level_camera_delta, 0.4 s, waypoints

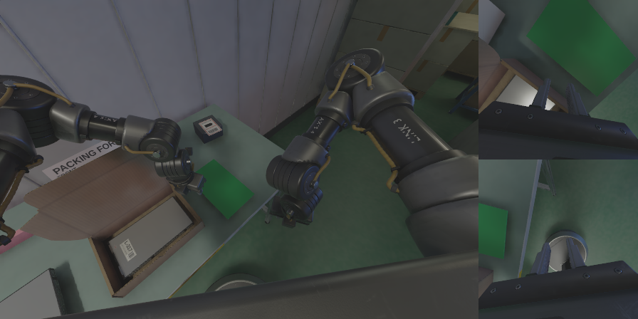R 151 580 224, 5 98 17, 95 0 -30, 32. L -162 580 325, 5 98 17, 95 0 -31, 32. Camera 694, 0 78 63, 100 0 0

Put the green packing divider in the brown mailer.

R478505485499533500500 L518505568500532500500
